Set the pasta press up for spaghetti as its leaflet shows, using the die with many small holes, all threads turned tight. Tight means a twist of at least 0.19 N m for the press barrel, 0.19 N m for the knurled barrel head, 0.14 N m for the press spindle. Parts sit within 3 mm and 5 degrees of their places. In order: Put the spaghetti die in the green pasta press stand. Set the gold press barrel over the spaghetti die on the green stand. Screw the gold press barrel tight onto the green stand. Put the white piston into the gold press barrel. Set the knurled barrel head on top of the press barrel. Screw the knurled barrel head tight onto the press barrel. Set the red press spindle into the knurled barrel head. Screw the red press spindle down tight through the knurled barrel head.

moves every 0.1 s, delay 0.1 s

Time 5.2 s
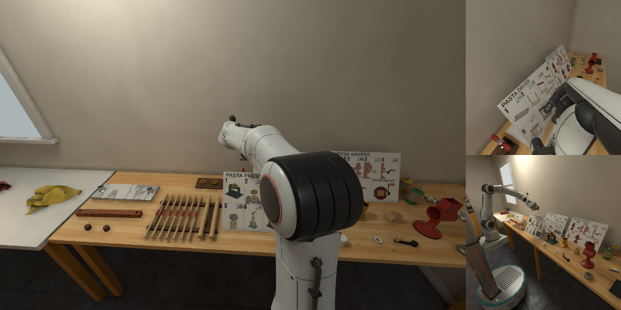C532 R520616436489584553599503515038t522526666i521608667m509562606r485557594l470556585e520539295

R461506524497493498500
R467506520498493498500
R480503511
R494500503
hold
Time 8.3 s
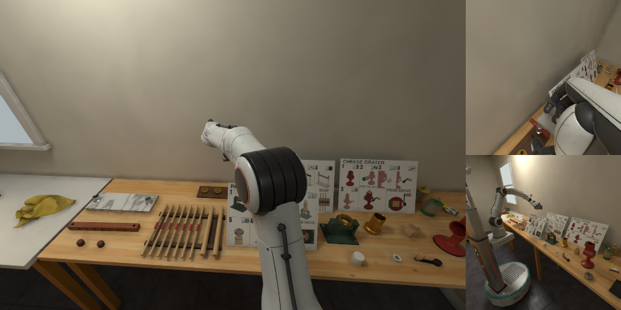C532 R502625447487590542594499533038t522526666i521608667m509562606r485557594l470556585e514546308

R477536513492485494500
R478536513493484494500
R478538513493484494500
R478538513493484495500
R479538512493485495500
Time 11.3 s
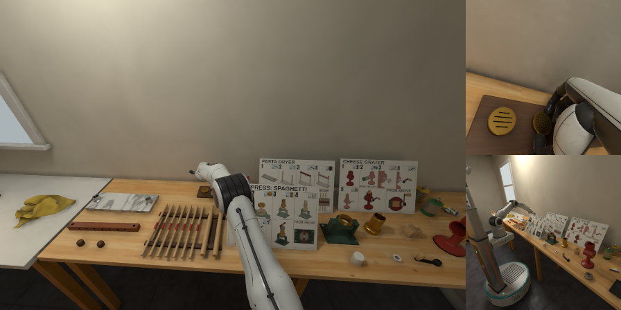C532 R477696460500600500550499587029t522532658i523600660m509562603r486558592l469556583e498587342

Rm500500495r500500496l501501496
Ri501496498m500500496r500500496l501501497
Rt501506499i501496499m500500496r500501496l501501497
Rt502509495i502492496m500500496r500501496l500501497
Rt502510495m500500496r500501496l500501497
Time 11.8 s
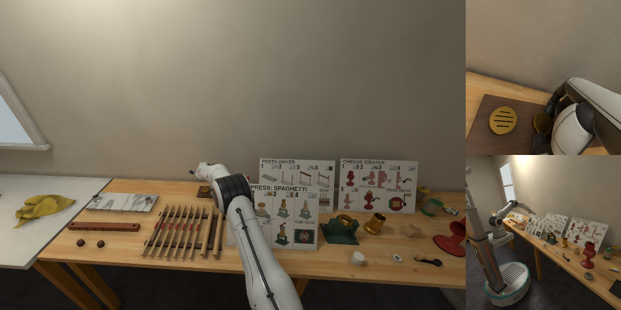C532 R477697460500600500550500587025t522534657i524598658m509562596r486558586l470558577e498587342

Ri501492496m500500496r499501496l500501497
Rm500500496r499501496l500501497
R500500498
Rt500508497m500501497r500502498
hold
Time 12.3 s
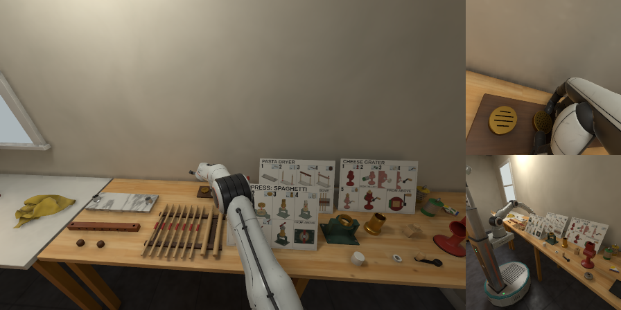C532 R477697460500600500550499587024t523535655i524598656m509562591r486559580l469559573e498587342

R501502499499500501500
hold
hold
hold
R500490498500499501500
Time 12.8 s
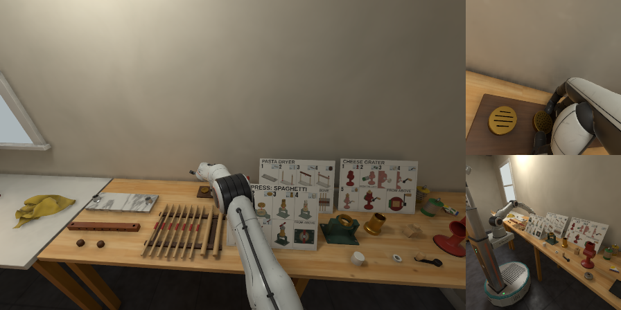C532 R477697460500600500550500587025t523535655i524598655m509563589r486561580l469559573e499587342

R499477497500497502500
R497461497500494504500
R494452495500490505500
R491449493501488506500
R489448492501488507500
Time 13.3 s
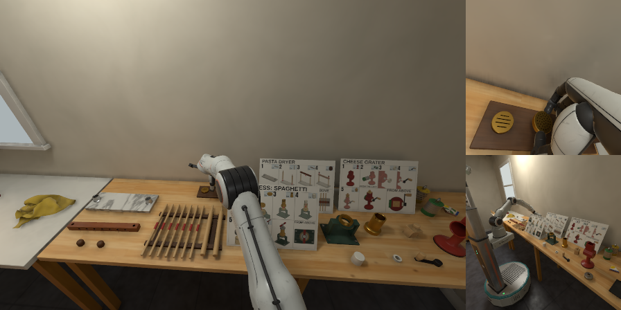C532 R474681458494600500539502592025t523535655i524598656m509563589r486561580l469559573e502577337

R488449491501488508500
R487448490500488508500
R486449489500488508500
R484450490501488508500
R483450489501487508500
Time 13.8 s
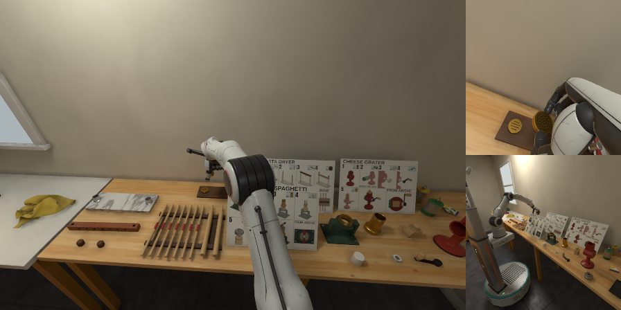C532 R466655453481598500518504598025t523535655i524598656m509563589r486561580l469559573e508561327

R483451488500487508500
R482452488500488508500
R481452487500488508500
R478453486501487508500
R476456485501487508500
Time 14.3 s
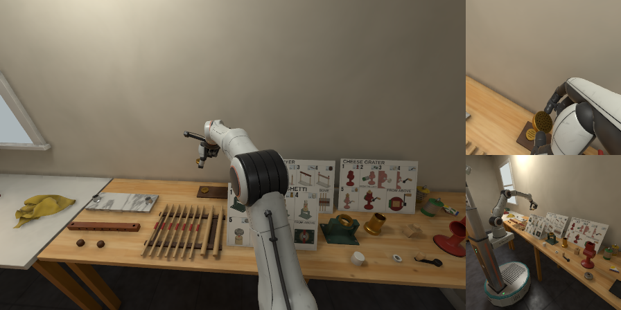C532 R455630447470595496494503600025t523535655i524598656m509563589r486561580l469559573e511554319

R475465484500489507500
R476475484500491506500
R485486489500494504500
hold
hold
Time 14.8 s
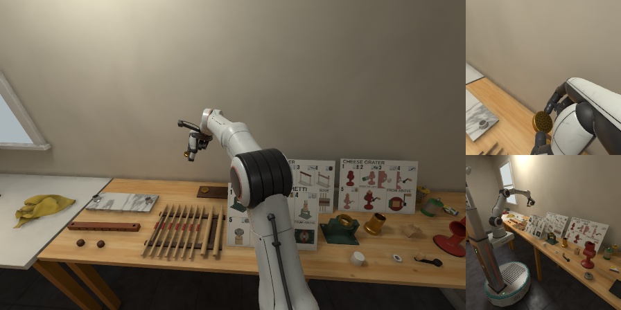C532 R444616440463592491478500598025t523535655i524598656m509563589r486561580l469559573e512551316

R501499500
hold
R501498499500500501500 B498497500
B496493500
B493488500
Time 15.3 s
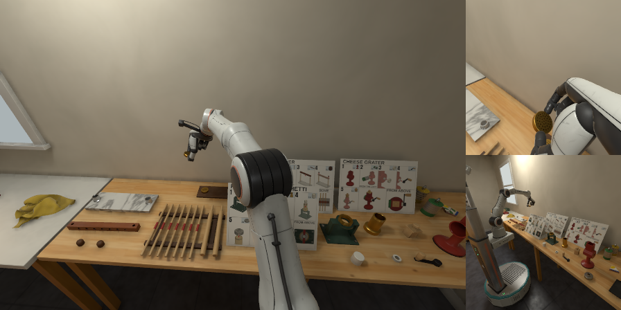C532 R444616440462592491478501598025t523535655i524598656m509563589r486561580l469559573e512551316

B490483500
B487477500
B485472500
B482468500
B480464500
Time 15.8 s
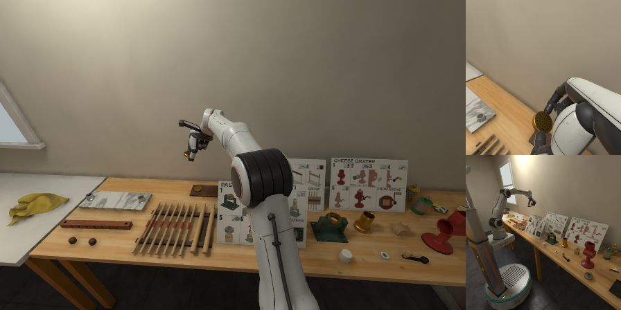C532 R444616440462592491478501598025t523535655i524598656m509563589r486561580l469559573e512551316

B478460500
B476456500
B473453500
B471449500
B469445500
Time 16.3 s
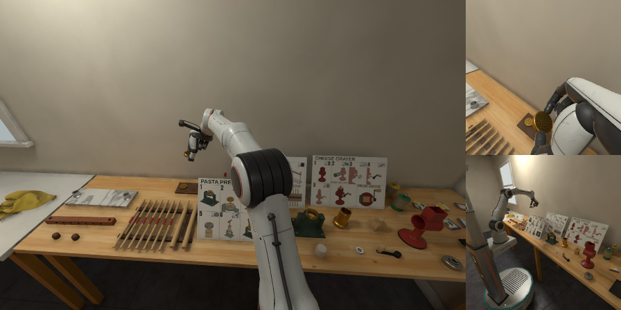C532 R444616440462592491478501598025t523535655i524598656m509563589r486561580l469559573e509551317

B468442500
B467441500
B466440501
B465438501
B465437500
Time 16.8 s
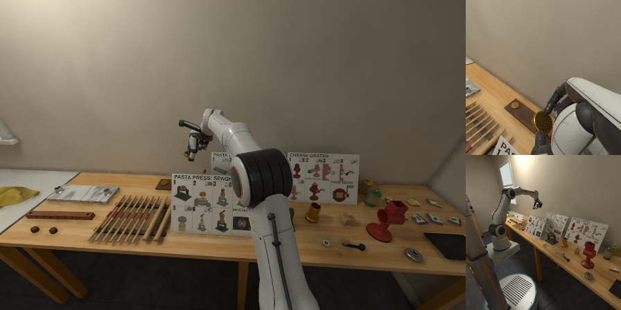C532 R444616440462592491478500598025t523535655i524598656m509563589r486561580l469559573e512551316

B464435500
B464436500
B464436500
B464437500
B465437500
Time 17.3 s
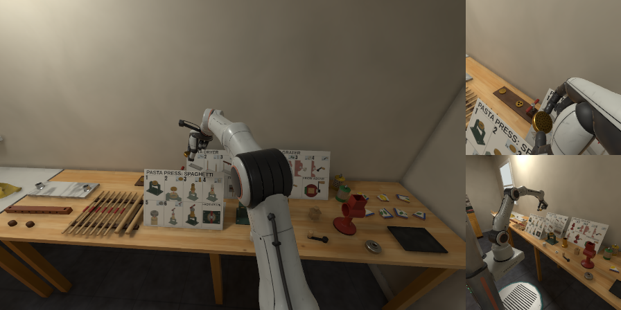C532 R444616440462592491478500598025t523535655i524598656m509563589r486561580l469559573e508551317

Rt500507498m500501500l500500499 B465438500
B467441500
B468442500
B469445500
B470447500
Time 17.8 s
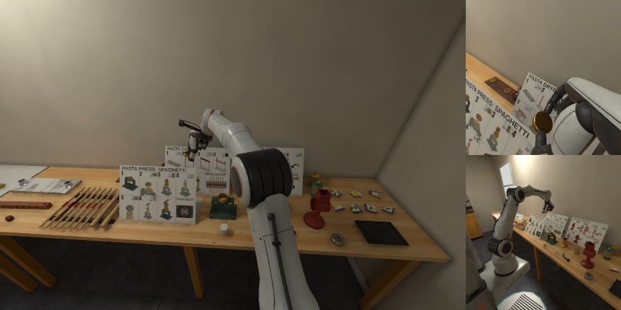C532 R444616440462592491478500598025t522535655i524598656m509564589r486561579l469559572e509551317

B472451500
B475454500
B477459500
B479462501
B481466500
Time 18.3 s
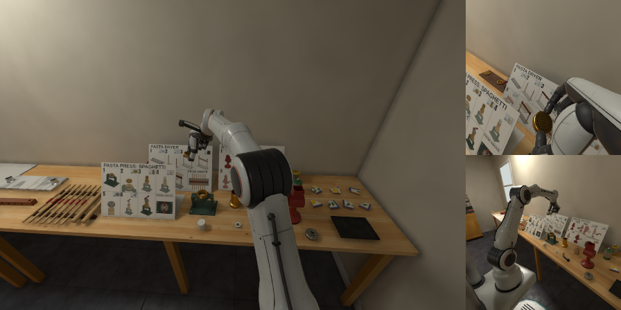C532 R444616440461592491478500598025t522535655i524598656m509564589r486561579l469559572e509551317

B484471500
B486476500
B489481500
B492486500
B495491500
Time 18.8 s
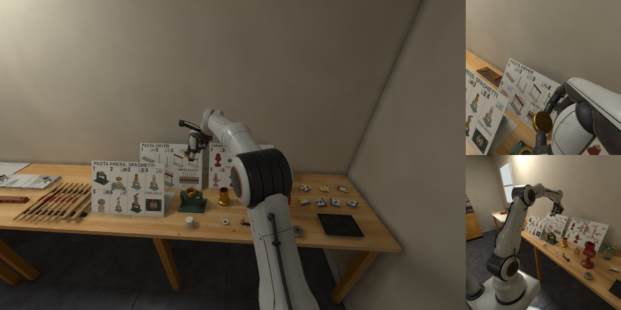C532 R444616440461592491478500598025t522535655i524598656m509564589r486561579l469559572e512551316

B498495500
R500499499
hold
hold
hold
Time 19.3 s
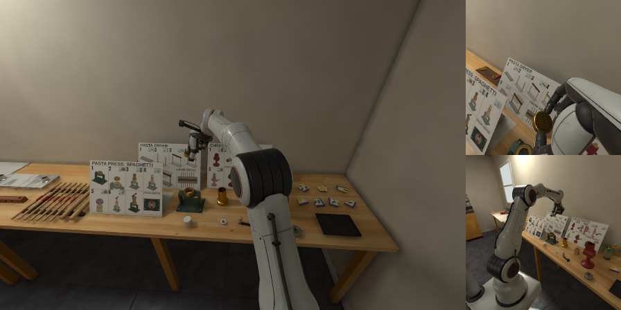C532 R444616440462592491478500598025t522535655i524598656m509564589r486561579l469559572e512551316

hold
hold
R500506498502494499500
R498514497503489497500
R497521497504486496500
R496520497505484496500
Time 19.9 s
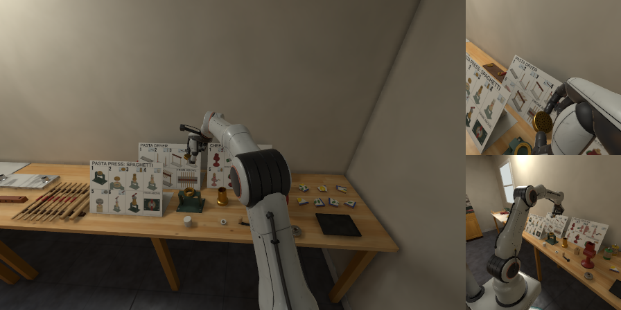C532 R443622439467594490465498594025t522535655i524598656m509564589r486561579l469559572e511553318

R497521497505484496500
R497521497504485496500
R497522496504484496500
R497520497505484496500
R497521496504484497500
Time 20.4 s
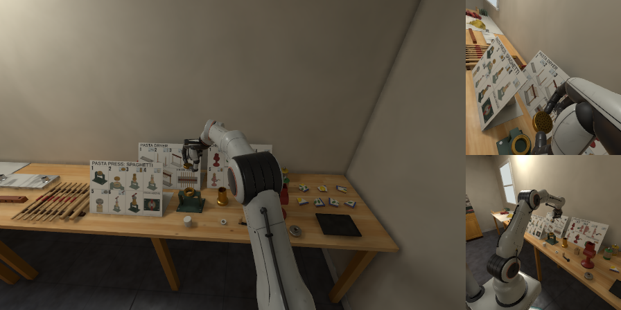C532 R441634438478597489440495580025t522535655i524598656m509564589r486561579l469559572e510557323

R497521496504485497500
R497521497504485496500
R497521496505484496500
R497522496504484496500
R497521496504484496500
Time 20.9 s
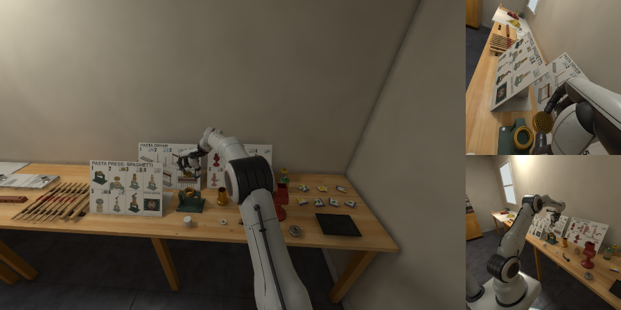C532 R440646437489599493418495558025t522535655i524598656m509564589r486561579l469559572e508563329

R497521496504485496500
R497521496504485496500
R498521496504485497500
R498520497504486497500
R499519497503491498500
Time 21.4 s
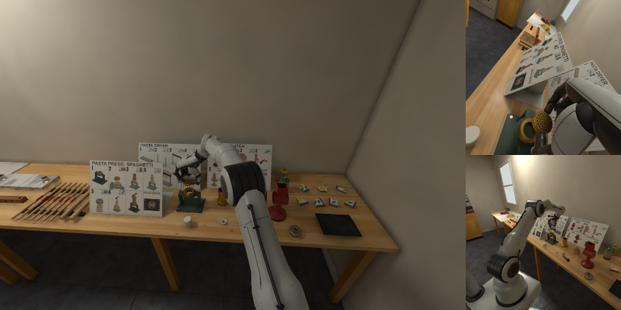C532 R438659435498600498405499532025t522535655i524598656m509564589r486561579l469559572e505571335

R499517498501496499500
R501511499
hold
R501498499
hold
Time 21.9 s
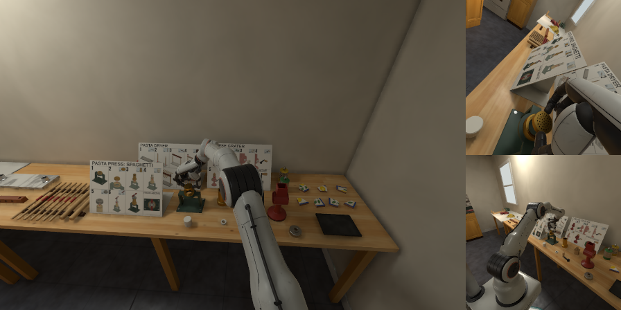C532 R438665435500600500403500526025t522535655i524598656m509564589r486561579l469559572e504575337

hold
R501500499
R501503499
R501505499
R501505499
R501504498
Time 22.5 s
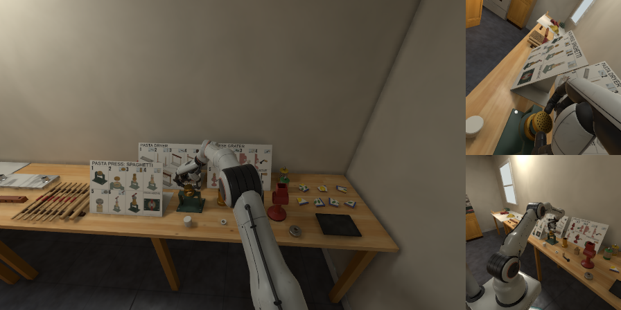C532 R438667435500600500403500526025t522535655i524598656m509564589r486561579l469559572e504575337

R502504498
R501502499
R501500500i502491497
R501500500
R501501499
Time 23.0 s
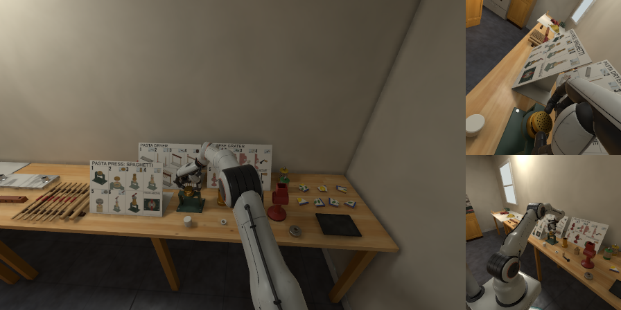C532 R438669435500600500403500526025t522535655i524598656m509564589r486561579l469559572e504576338

R501502499
R501502499
R501502499
R501502499
R501498499
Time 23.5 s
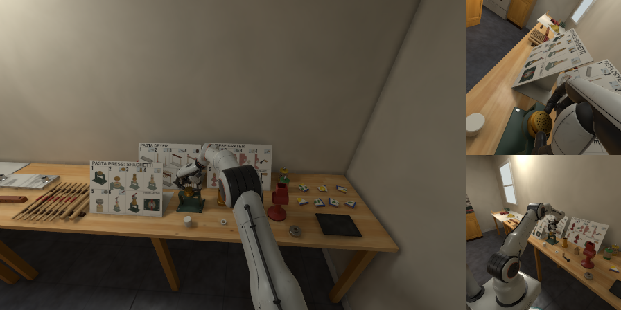C532 R438671435500600500403500526025t522534655i524597656m509564589r486561579l469559572e504576338

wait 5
R501499499t501505499i500495498
Rt500501500i500499500
Rt500499500i500501500
Rt499498500i500501500
Rt500498500i500502500
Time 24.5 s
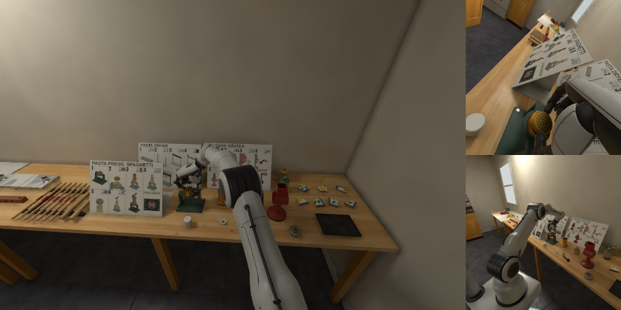C532 R438670435500600500403500526027t522533655i524599656m509564589r486561579l469559572e504576338

Rt500497501i500502501
Rt500498502i500503503
hold
R500497499i499503503
R500492499i499503502
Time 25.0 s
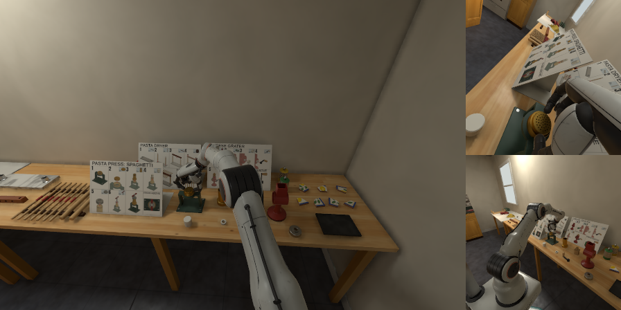C532 R438670435500600500403500526031t522530657i524600658m509564589r486561579l469559572e504576338

R500484499m500499502r500499501l500499501
R501476499i500500499m500499508r500500505l501498505
R501477499t501500500m500499508r500498505l501498504
R501486499m500500509r500497509l501498508
Rt501500500m500500508r500499506l501499505
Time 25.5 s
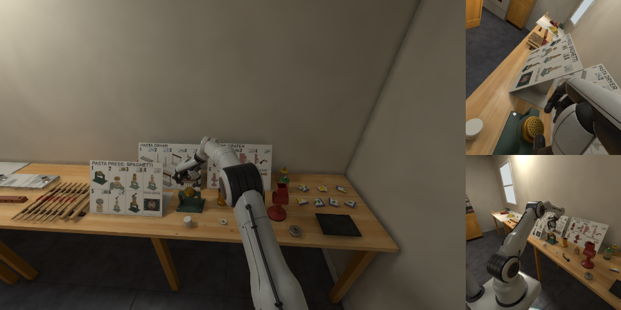C532 R438661435500600500403500526031t522530657i523602658m509563597r486559584l469557576e504573336

Ri499500500m500499507r500500505l500500504
Rr500500503l501500502
Ri499501502l501500502
Rt501495508i499509510
Rt501480517i498524518r500500501l500500501
Rt500466518i499532516m500500501r500500501
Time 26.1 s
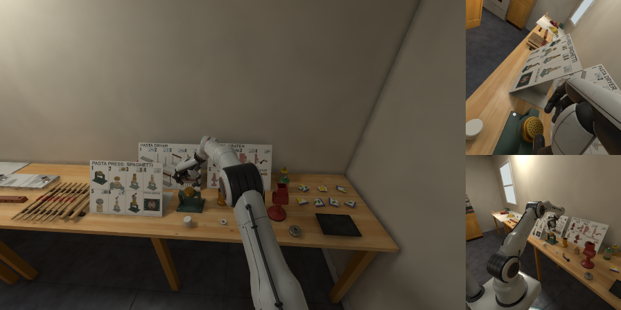C532 R438661435500600500403500526034t523529659i522606662m509562605r486558592l470556583e504573336

Rt500464509i500532506r500499502l500499501
Rt500476502l501499502
Rt499490499i501509498
Rt498495499
Ri500502500
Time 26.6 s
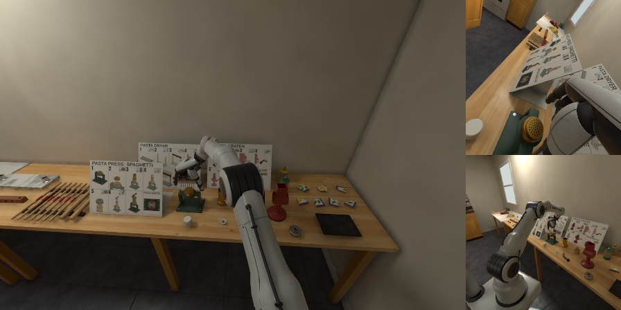C532 R438661435500600500403500526097t523486676i521647676m509562606r486557594l470555585e504573336

Ri500501500
R501497499501500500500
R503487499504500500500
R506475498508500500500t500502501i500491502
R517469498513500501500t500508502i500486502
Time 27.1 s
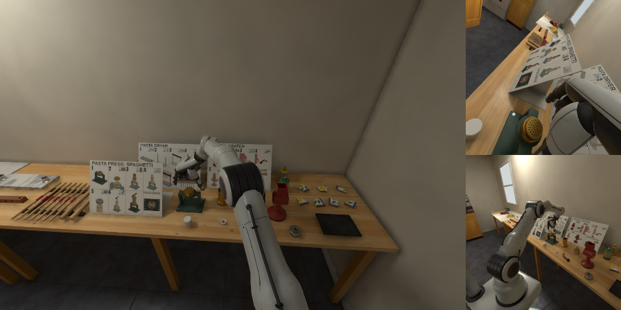C532 R439658435500600504403499526100t521484675i521648676m509562606r486557594l470555585e506568332

R528472499516500502500t500512501i500483501
R537481500517501502500t500513501i500488500
R541490500517501501500i500489500
R542497501515501499500i500487500
R543502502511501498500t500503498i500488500
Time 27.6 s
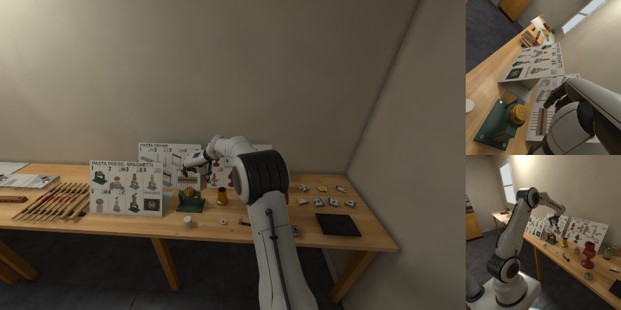C532 R453647436497595531404489525073t522500678i522627678m509562606r486557594l470555585e514553319

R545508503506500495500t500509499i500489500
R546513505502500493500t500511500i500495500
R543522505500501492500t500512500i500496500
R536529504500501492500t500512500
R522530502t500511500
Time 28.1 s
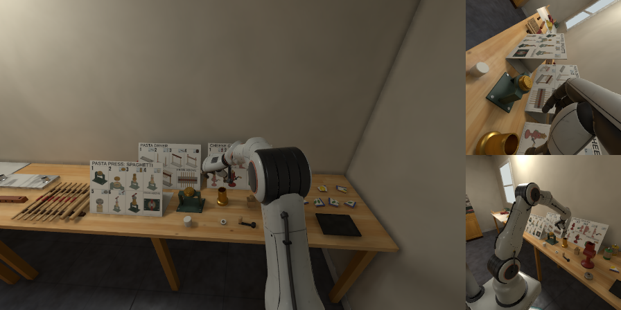C532 R479655439507591541403496525052t522513677i522612678m509562606r486557594l470555585e521551318

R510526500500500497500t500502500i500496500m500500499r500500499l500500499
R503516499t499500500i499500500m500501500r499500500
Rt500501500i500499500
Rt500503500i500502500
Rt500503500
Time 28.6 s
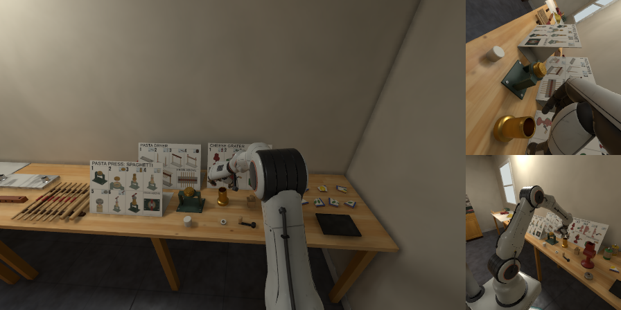C532 R484664440511590541403500525046t521519677i521610678m509562605r486557594l470555584e521553321

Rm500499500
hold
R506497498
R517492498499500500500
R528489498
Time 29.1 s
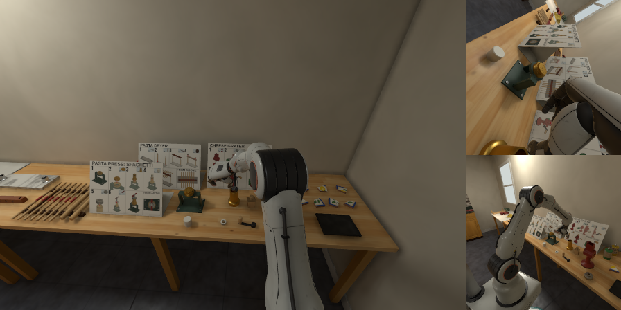C532 R485664439511591541403500525043t521522677i521611678m509562606r485557594l470555584e523552320

R534490497498501501500
R531497497
R520508498
R508513499
R503508499
